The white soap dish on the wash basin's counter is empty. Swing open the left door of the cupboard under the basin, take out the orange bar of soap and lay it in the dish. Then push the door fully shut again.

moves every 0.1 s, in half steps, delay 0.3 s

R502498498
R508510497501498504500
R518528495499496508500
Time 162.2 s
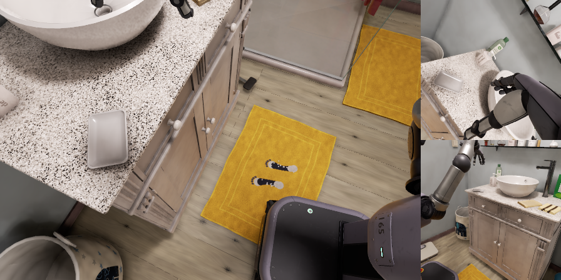C565 R479543312500600500403500525081t513490603i518589604m503590605r489590602e566536321

R533556493496492517500
R549582491496486525500e589532596
R561604491494480529500e590564620
R568618494492476529500e578600632
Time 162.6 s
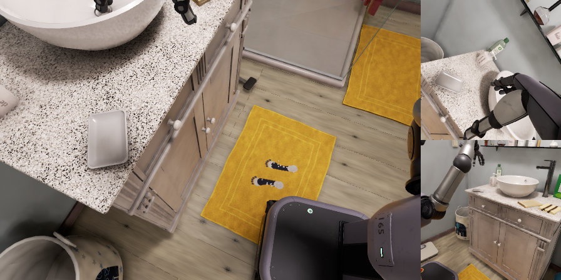C565 R481547312496600500403496524081t513490603i518589604m503590605r489590602e571536326

R567626500492472527500e567628628
R564628511493470523500e565640612
R558628524495466519500
R554626537498464512500
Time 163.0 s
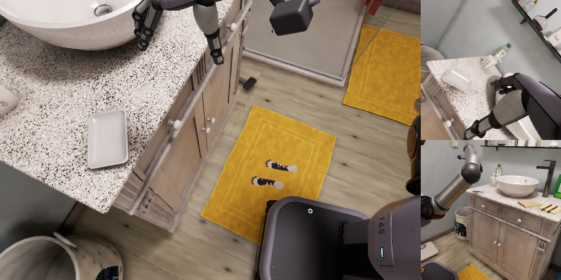C565 R489562311482598496403483514081t513490603i518589604m503590605r489590602e582544341

R546624550499462506500
R539620563500460500500
R535618572501456496500
R531616576501456494500
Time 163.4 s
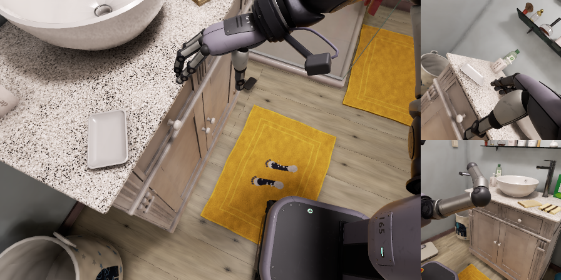C565 R498582316473596489404473497081t513490603i518589604m503590605r489590602e593566357

R528614579503456492500
R528612581503456492500t500501500i500499500m500499500r500499500
R526614579505458493500t500504501i500498501r500497500
R523616577503464495500t500518504i500489503m500493501r500495500
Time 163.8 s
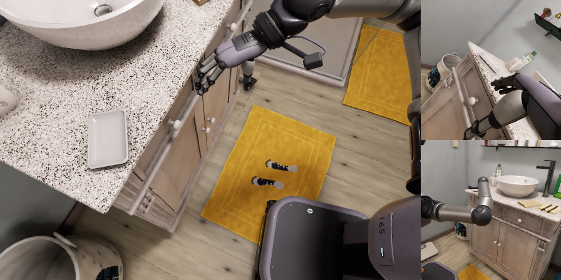C565 R504602327478596483407474474081t513490603i518589604m503590605r489590602e602585361

R520622570504474499500t500504501i500495501m500495500r500495500
R515626564505484503500i500498500m500500499r500496500
R509628551505500509500t500507500i500498500m500499500r500497500
R504628540506516513500t500500499i500499499m500496500r500496500
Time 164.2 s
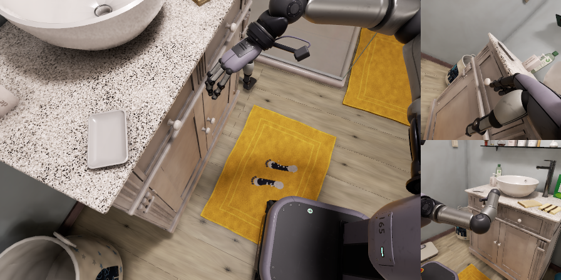C565 R508620340486597481414478454072t512499606i518583606m503586606r490586602e606593361

R498622527505530518500t500499499i500497499m500495500r500495500
R492612515505538520500t500498498i500498499m500495500r500495500
R489600508503542522500t500502499i500496500m500495500r500495500
R488592504503544522500t500504500i500494500m500494500r500495500
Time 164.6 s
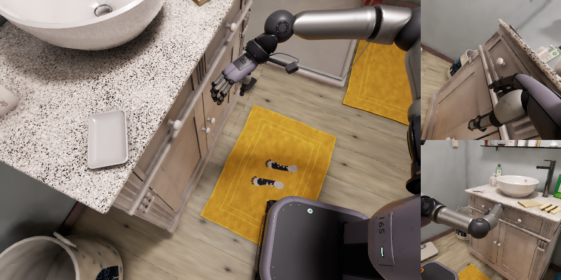C565 R510644349479596484414474456068t513500605i518579605m503582605r490580602e610599360

R490584501501542520500t500505500i500494500m500495500r500495500
R490572499501536520500t500505500i500495500m500495500r500496500
R492564497501532518500t500505500i500496500m500495500r500496500
R490566499503534518500t500505500i500495500m500495500r500495500e439468511
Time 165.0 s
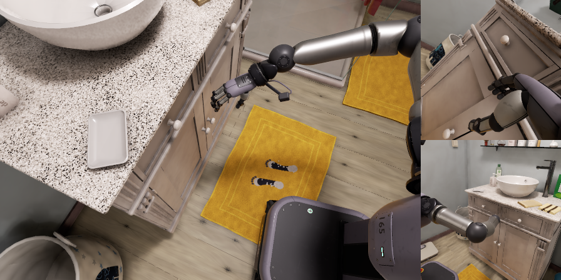C565 R508658350467594491410466474060t513502605i518574605m503576605r490574602e612601359

R490574501503538518500t500505500i500495500m500495500r500495500
R488584504503542520500t500504500i500495500m500495500r500495500
R486588502503544520500t500504500i500495500m500495500r500495500
R486590500503544522500t500504500i500495500m500495500r500495500e369536487
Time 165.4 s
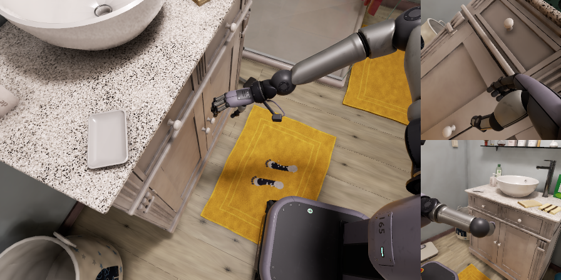C565 R506669350457590498410457491048t513508605i518568605m503570605r490569602e607598360

R486592498503544522500t500504500i500496500m500495500r500496500e383566477
R488592498503544522500t500504500e398586466
R490590497501542522500t500504500e411594458
R492578497501536518500t500507499i500496499m500498499
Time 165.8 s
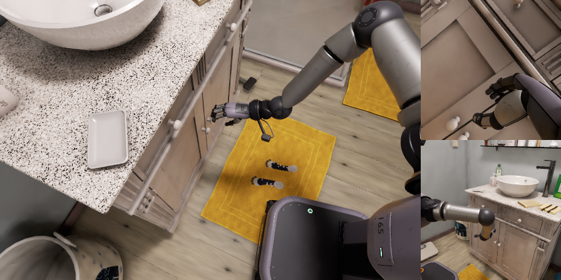C565 R503683352448585511416447512037t513513605i518562605m504564605r490563602e586595361

R493562497502528514500t501515497i500491498m500495499
R495540497501520510500t500503500i500498500m500499500
Rt500496501i500504501m500501501
R500508500
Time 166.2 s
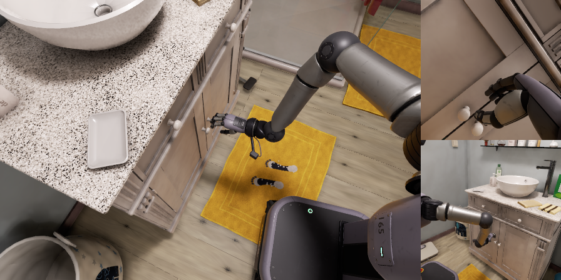C565 R501698352443578525428438530023t513522604i518557604m504559605r490561602e569612354

hold
R500500500
hold
R498502500
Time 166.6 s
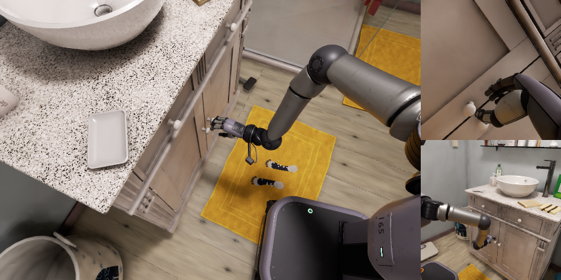C565 R500701352442576528431436533029t513518605i518560605m504560606r490561602e566615352

R491512505
R483524511
R474536514
R470542516
R470540515
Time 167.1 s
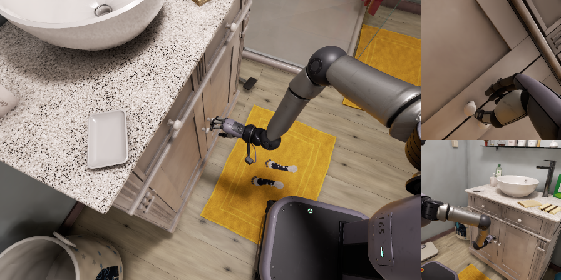C565 R499703353442577528431436533029t513518605i518560605m504560606r490561602e565617351

R474534514500498500500t500501500i500499500m500499500r500497500
R477530511t500508498i500496499m500497499
R481526509t500503500i500497500m500498500
R486516504t500508498i500496499m500497499
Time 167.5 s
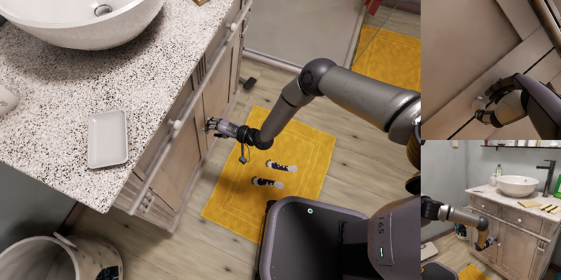C565 R495709356442577528431436533029t513518605i518560605m504560606r490561602e562621348

R492508501t501514496i500493498m500495498
Rt500498500i500501500m500499500
Rt500495502i500503501m500501501r500495500
Rt500501500i500499500m500499500
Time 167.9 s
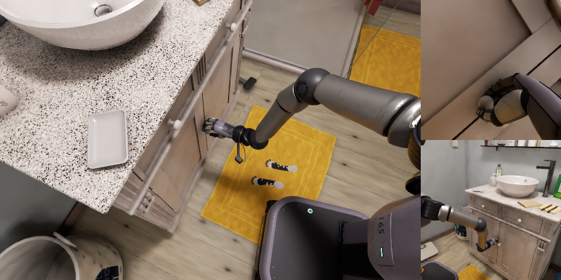C565 R492712357441576527431435533019t513525603i518556604m503558605r490558602e560625344

R502502498i500498500
R509502493500504498500
R518502487500506498500
R528502482500508498500
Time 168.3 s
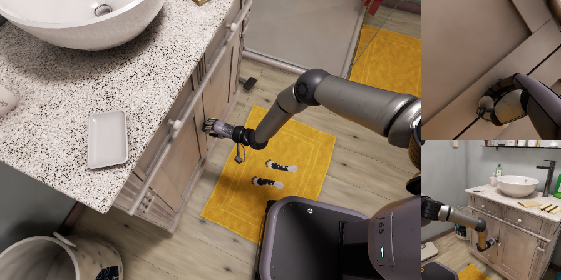C565 R492713357441576527431435533019t513525604i518556605m503558604r490554602e560625344

R535502477500508498500t500501500i500497499
R546502469500510498500t500502500m501495499
R548502467500510498500t500503499i499492498m501492498
Rt500504499i499493499m501493499
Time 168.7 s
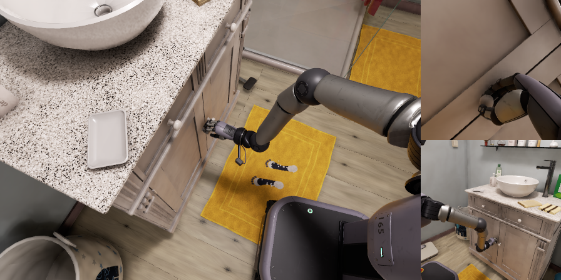C565 R494713356442576529432435535021t513528603i518560606m503563606r490553602e560625344

Rt500501500i500497500m500496499
Rt500499501i500499500
R504504497
hold
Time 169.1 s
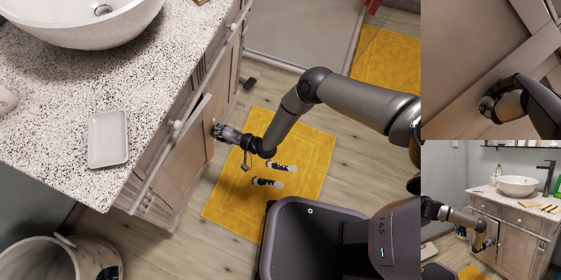C565 R500712352444576532434435538015t513530602i518556605m503559605r490553602e562625345

R500500500500500500500
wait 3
Rt500502499i500497500m500496500r500498500
R505500495
R516502488500504498500
R529504478500506498500
R541504466500510498500m501497499
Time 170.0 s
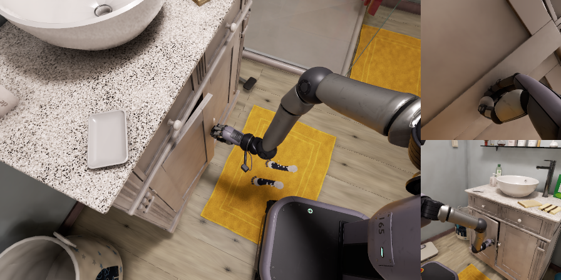C565 R500712351444576532434435538015t513529603i518555605m503558605r490552602e562625345

R549504461500512498500
R545504459500514498500
R535504465
R523504476500506498500
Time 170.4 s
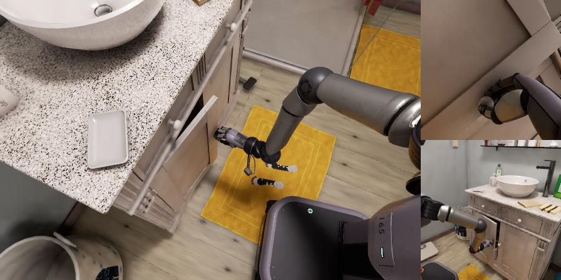C565 R504712348445576535436435540015t513529603i518555605m503558605r490551602e562625345

hold
hold
hold
hold
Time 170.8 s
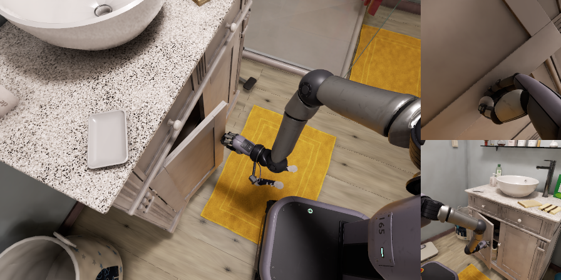C565 R510712343447576538438435544015t514529603i518555605m503558605r490551602e563627344

R502502498t499501500
Rt499497501i500500499m500498500r500503500
R504500497t499491501i500505500m500502500r500508500
R505496495t499490501r500509500
R509488493t499484501i500512500m500510500r500511500
R515478490498500498500t500494500i500504500m500504500r500505500
R522470487492502489500t500490500i500509500m500509500r500510500
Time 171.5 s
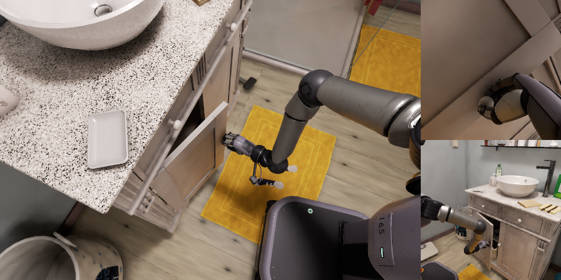C565 R510712343447576538438435544019t513526604i518557605m503559605r490555602e563627344

R530462482487502478500t500497500i500502500m500502500r500504500
R535446477479504469500t500489500i500510500m500509500r500511500
R537430474474502461500t500497500i500502500m500502500r500503500e551414557
R535408475472502460500t500490500i500509500m500509500r500509500e567402559
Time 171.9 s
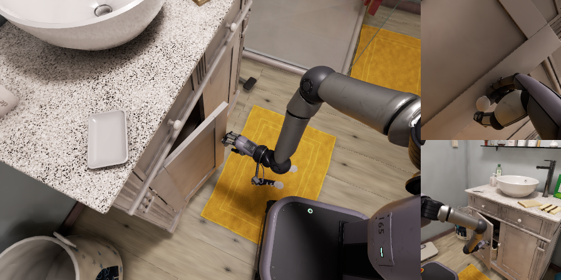C565 R512710341449578536436437545039t512514604i518566605m503566605r490565602e564625346

R529392478472502458500t500485500i500515500m500515500r500514500e587398556
R521376481472502460500t500484499i500515499m500516500r500516500e602400548
R514366484472500460500i500509498e618418535
R506356487472500462500
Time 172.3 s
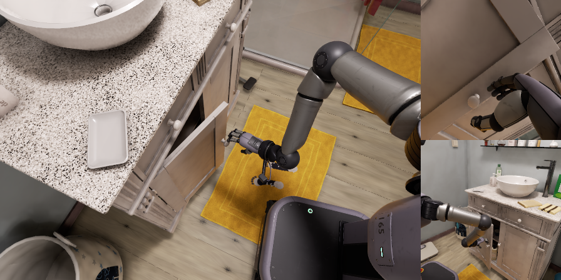C565 R519698337469592525426460554060t512503605i518576606m503576605r490576603e574607357

R500352488472498464500
R495350491475498465500
R491356495477498469500
R482370503482498476500
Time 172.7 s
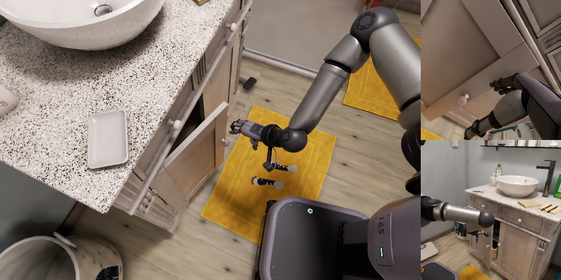C565 R522677335491599510421486560081t512490604i518585605m503589605r490589603e592595362

R471390510488498484500
R453426521495498495500
R440462529501500504500
R432496534506502511500
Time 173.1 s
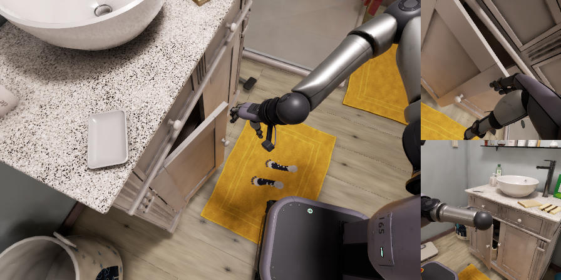C565 R521657335505600499420504560081t512490603i518585605m503589605r490589602e599593362

R434522532508504515500
R449546524508506515500
R466562513508508513500
R486568500508514511500
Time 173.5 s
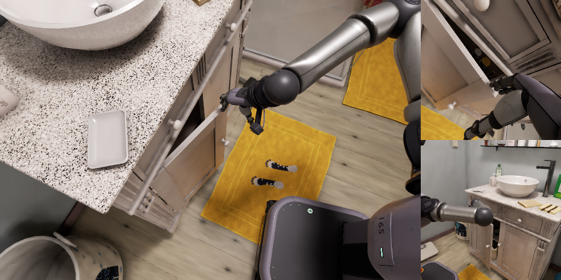C565 R511649340504600498420504560081t512490603i518585605m503589605r490589602e593588362

R504568485508520511500
R529556463508528513500
R552542442510536513500i500504499e457522494
R565524422512542514500e440518491
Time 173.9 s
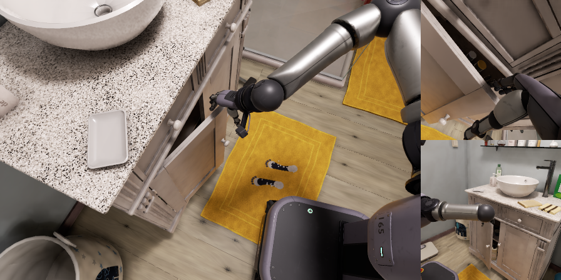C565 R506657342498600502422497563081t512490603i518585605m503589605r490589602e587588361

R571514407512546514500i499504499e412524478
R569508393512546512500
R568506383512544510500i500502499
R563506376511538508500e346536413
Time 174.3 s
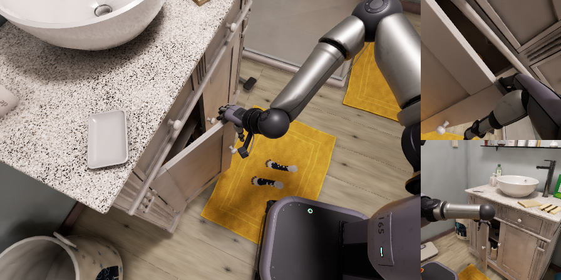C565 R512665335493599508436489576081t512490603i518588605m503589605r490589602e580591360

R556504373509532507500i500499500e345528393
R550500371507520503500e352510374
R546498372502512500500i500498501e368494360
R540496371498502498500e388482353
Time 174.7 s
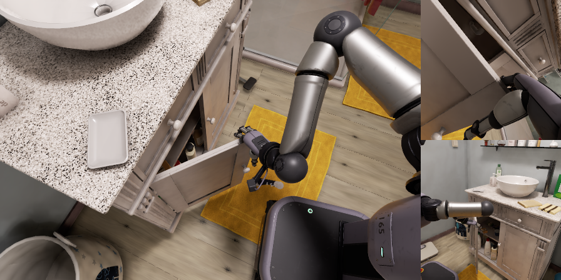C565 R522666317490598517457480588081t512490603i518592603m503589605r490589602e560596353

R532494370495498497500e405470350
R522494372493496495500i500498501
R514494377491496495500
R507496396491496495500
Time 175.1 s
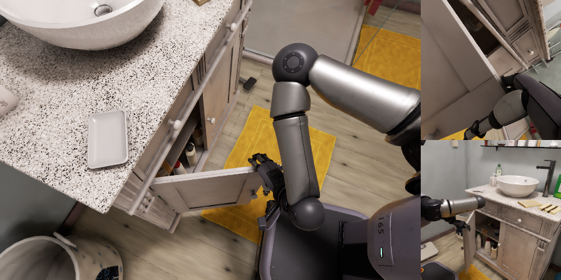C565 R530666294490598519465478591081t512490603i518590604m503589605r490589602e533595326

R505496421491496495500
R501496451
hold
R501498490498500498500i500501500
